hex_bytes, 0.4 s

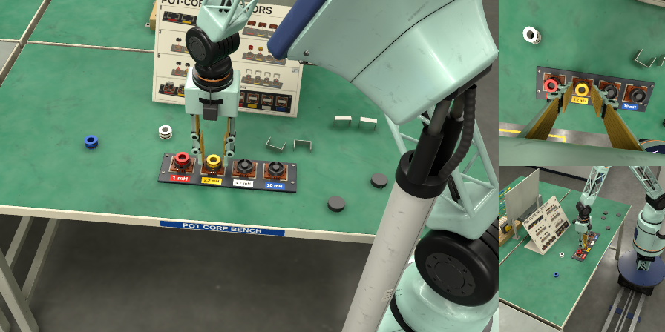R -45 1007 982, 0 100 0, 100 0 -6, 49. Base. Camera 1065, 3 73 68, 100 -5 0

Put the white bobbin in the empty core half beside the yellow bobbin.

8B27266D3800800800B8B800800800
